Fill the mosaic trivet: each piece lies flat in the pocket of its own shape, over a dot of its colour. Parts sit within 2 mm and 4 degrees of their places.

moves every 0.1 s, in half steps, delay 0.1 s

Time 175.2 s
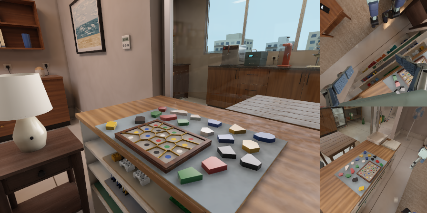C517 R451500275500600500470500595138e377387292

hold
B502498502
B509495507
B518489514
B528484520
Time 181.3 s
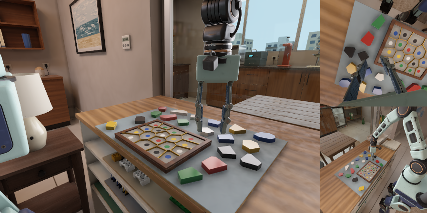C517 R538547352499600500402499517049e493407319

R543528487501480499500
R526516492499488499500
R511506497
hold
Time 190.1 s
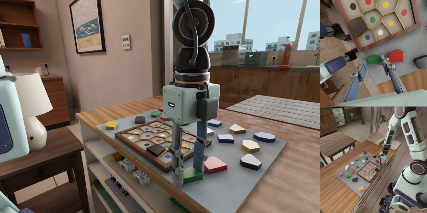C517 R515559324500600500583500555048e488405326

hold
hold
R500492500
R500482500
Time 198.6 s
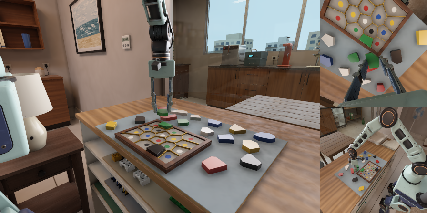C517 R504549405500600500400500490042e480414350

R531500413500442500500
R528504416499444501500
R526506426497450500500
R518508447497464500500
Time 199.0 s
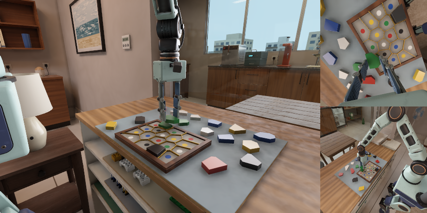C517 R510549386500600501414500448042e487410336

R509508469500480500500
R505506487500490500500
R502504496
hold
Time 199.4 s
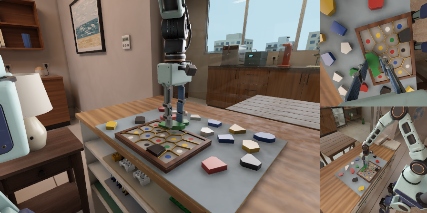C517 R513551377500600500426500433042e490410331

hold
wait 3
R500504500500502500500
R500510500
R499514501500502500500
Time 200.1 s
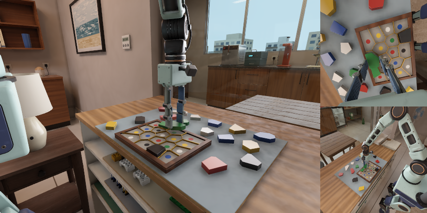C517 R513552377500600500425500433042e491410331

R500516500
R500516500
R501512501500500500510
R500506500500500500508
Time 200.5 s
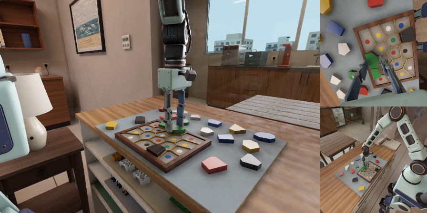C517 R513555377500600500425500434042e492412333

R500502500
hold
hold
hold
R500490500
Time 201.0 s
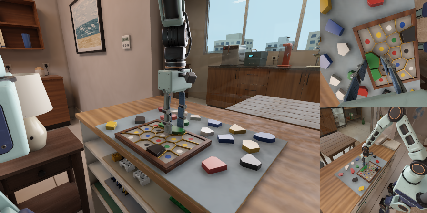C517 R513556378500600500425500434050e492413333

R501482499500502500500
R517480495500512500500
R540484490500526500506
R568490482500544500500
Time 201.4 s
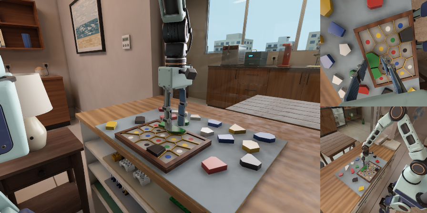C517 R515552377500600500421500439050e492411331

R590494476500558500500
R600500475500566500500
R604504473501570499500
R597506474501564499500
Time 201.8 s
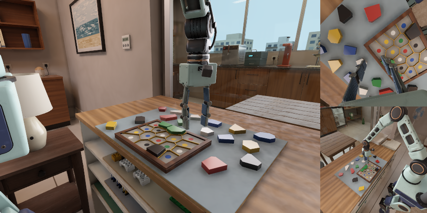C517 R532551372500600500404500473056e496414329

R590506476499558499500
R564506483499542499500
R537504493501524499500
R516502496501510499500
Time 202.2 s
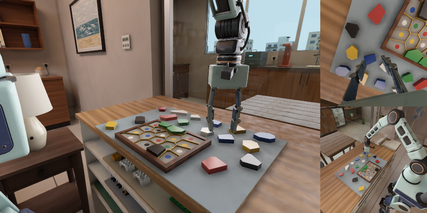C517 R550553367500600500401500515056e501421328

hold
hold
hold
hold
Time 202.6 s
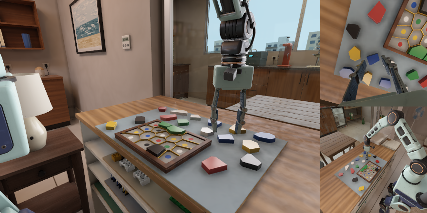C517 R552553366500600500402500519056e502421328

R501510499
R501522499
R501528499
R501524501
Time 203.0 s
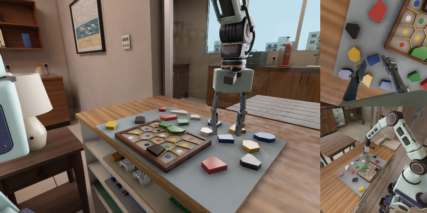C517 R552556366500600500402500519056e503423328

R501516501
R500506500500500500479
hold
R497500500
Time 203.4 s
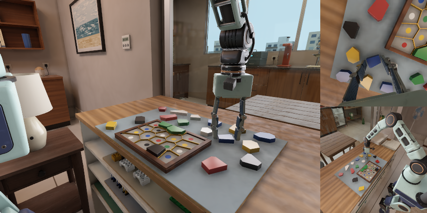C517 R553559366500600500402500519049e504425329

hold
hold
hold
R500492500
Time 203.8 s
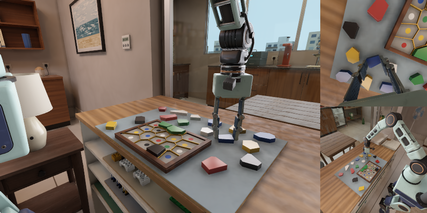C517 R552559366500600500402500519045e504425329

R500482500
R500472500
R497468500
R486468491499492499500
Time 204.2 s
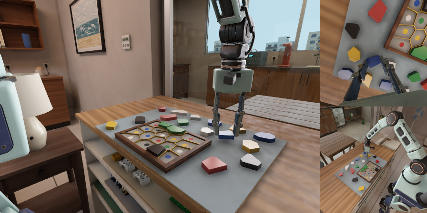C517 R552554366500600500402500519045e502422328

R471472481499484499500
R450480470500474500500
R433488461499464501500
R425496455499458501500
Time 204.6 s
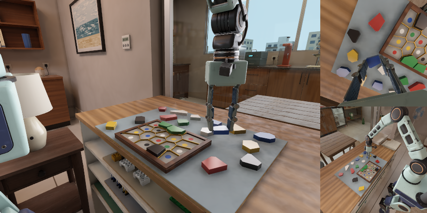C517 R544549362501600500400501504045e498415325

R422498455499458501500
R422500453499458501500
R423500454500458503500
R423500454500458503500
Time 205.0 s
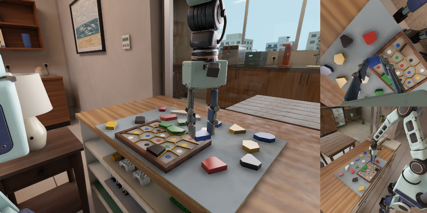C517 R527549352501600500404501472045e492406319

R425500455499460501500
R425504458499460501500
R433506461499464501500
R453508470500474500500
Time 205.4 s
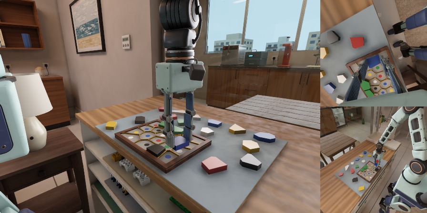C517 R511550343501600500417501444045e487400315

R472508482500486500500
R489506494499494501500
R497504500
R500502500
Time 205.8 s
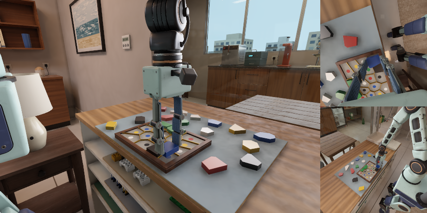C517 R505551340501600500423500436045e485399315

hold
R500500500
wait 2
R500504500
R500510503
R500514503
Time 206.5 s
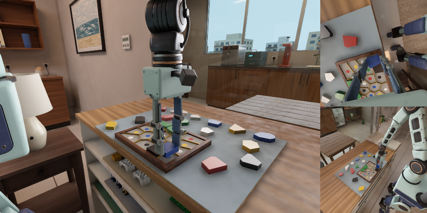C517 R505552340500600500423500436045e485399315

R500516500
R500516500
R500512500500498500510
R500506500500498500508
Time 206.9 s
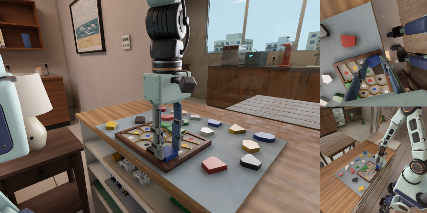C517 R505555340500600500423500436045e488402318

R500502500
hold
hold
hold
R500492500
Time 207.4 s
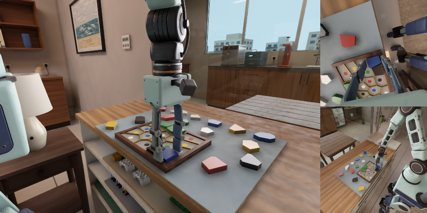C517 R505556340500600500424500436053e488402318

R504484499500502500500
R519480493500506500500
R539484488500510500508
R566492482500516500500
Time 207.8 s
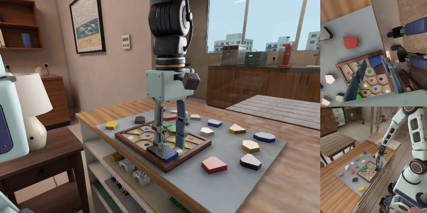C517 R508552339501600500422501438053e487401315

R586500477500522500500
R591504474501524501500
R581506475501520499500
R560506482501514499500
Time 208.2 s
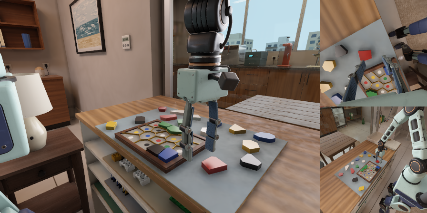C517 R526553334500600500413500451061e493404307

R536504491500510500500
R516502496
R504500499
R500500500500500497500
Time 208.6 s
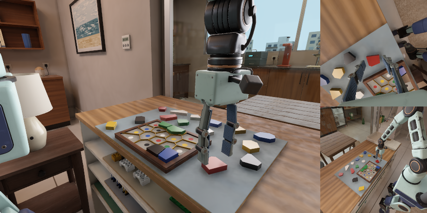C517 R532553332500600501410500456061e497408304

hold
hold
hold
R501510501
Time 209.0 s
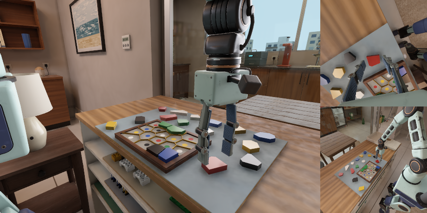C517 R532553332501600501410501456061e497407304

R501520501
R501526501
R500524500500498500500
R500516500
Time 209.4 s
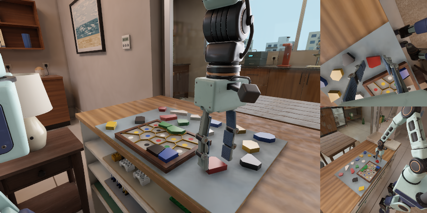C517 R533558332501600501410501456061e499410306

R500508500500500500479
hold
R499500499
hold
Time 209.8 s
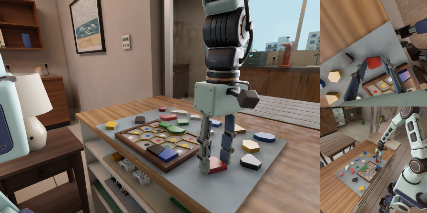C517 R532559332500600501410501456050e500411306

hold
hold
hold
hold
R500492500
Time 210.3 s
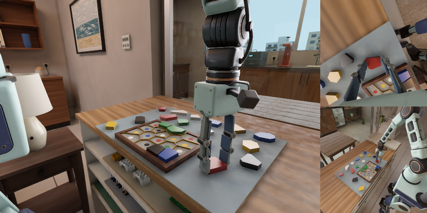C517 R532559332500600501410501456049e500411306

R500482500
R500472500
R497468503500502500500
R493468513499514501500
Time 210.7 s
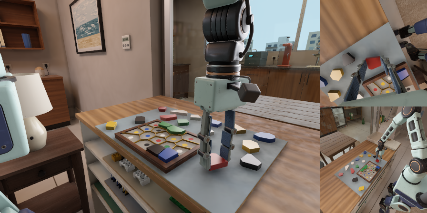C517 R532555332501600501410501456049e497407305

R485474525499528501500
R476480542500548500500
R467488553500564500500
R463494560500572500500
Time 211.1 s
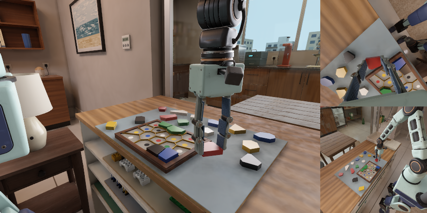C517 R528550339501600500402501482049e491404313

R463500563500574500500
R464500561501576501500
R464498561501576501500
R464498561500574500500
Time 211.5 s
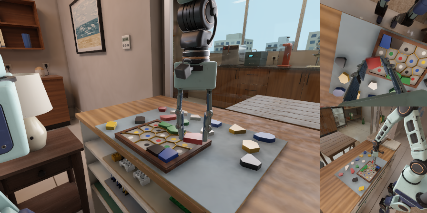C517 R521549351500600500405500531049e487403323

R463500563500576500500
R463500563500576500500
R463500563500574500500
R463500563501576501500
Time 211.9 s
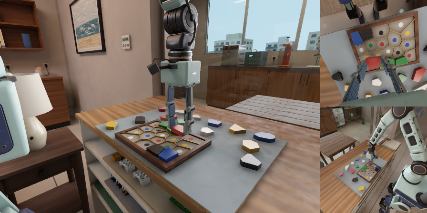C517 R514549364500600499437501578049e479403336

R463500563503576500500
R462500561500576500500
R463500560500574500500
R464500561500576500500
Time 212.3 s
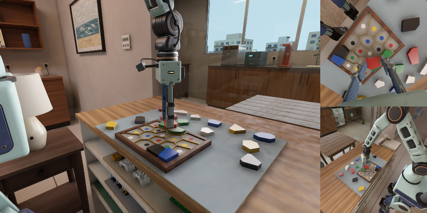C517 R506549378500600500490500599049e469405348

R464500561500574500500
R464502558500572500500
R469506551501562499500
R478508538501546499500
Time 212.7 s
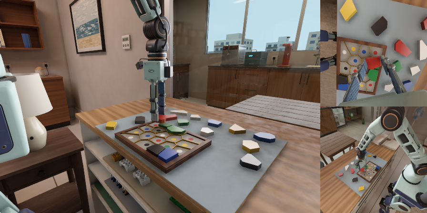C517 R498549391500600499544501590049e458408358

R488508522501528501500
R494506508501512501500
R500504503
hold
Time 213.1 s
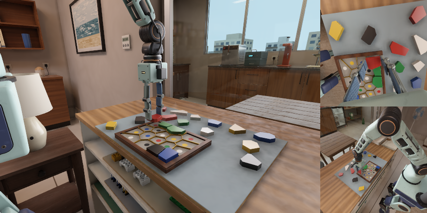C517 R495551397500600500564500577049e454411362

hold
hold
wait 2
R500504497
R500508497500502500500
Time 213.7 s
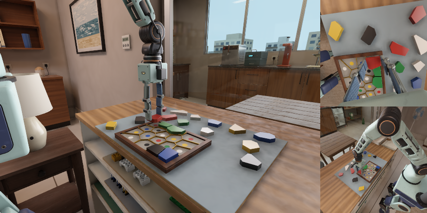C517 R495551397500600500564500577049e454411362

R500514497
R500518500
R500516500
R500512500500500500510
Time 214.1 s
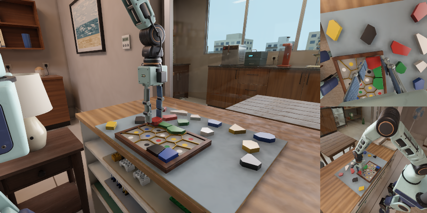C517 R495554397500600500565500576049e455413363

R500506500500500500508
hold
hold
hold
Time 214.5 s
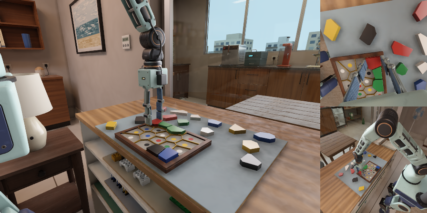C517 R495556397500600500565500576049e456414364

hold
hold
hold
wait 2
R500492500
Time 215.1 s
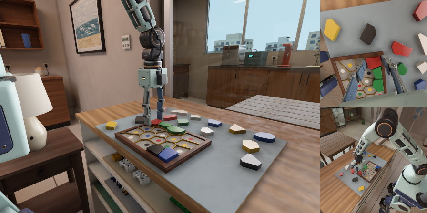C517 R495556397500600500565500576057e456414364

R500482503
R511478514500496500500
R523482530500494500495
R540490551500490500500
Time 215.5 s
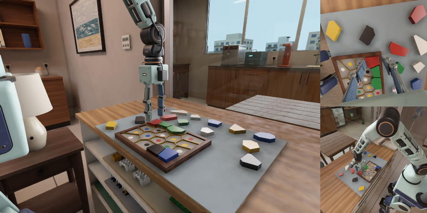C517 R497552400500600500563500578055e455413364

R553494568500486500500
R560498575500484500500
R562500577501484499500
R560502578501484499500
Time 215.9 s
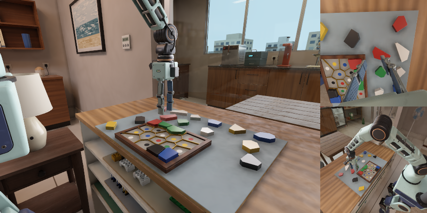C517 R508551413499600499555501583052e460420368

R560506578501484499500
R559508577501486499500
R553506568501488499500
R538504549501490499500
